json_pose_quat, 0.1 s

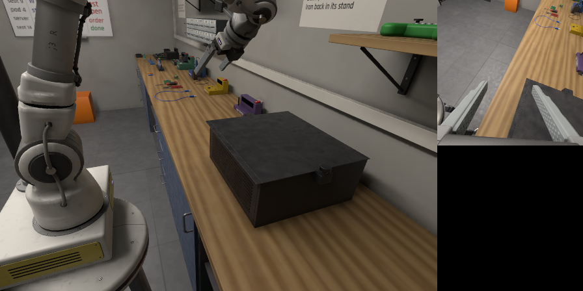R 416 201 425, -20 72 -67, 95 30 3, 80. Camera 184 -477 562, 32 81 -49, 94 -35 3
{"arm": {"position": [0.416, 0.201, 0.425], "rotation": [0.319, -0.534, -0.741, -0.253], "gripper": 0.080}}

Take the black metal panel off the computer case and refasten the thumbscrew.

{"arm": {"position": [0.451, 0.170, 0.401], "rotation": [0.217, -0.589, -0.747, -0.219]}}
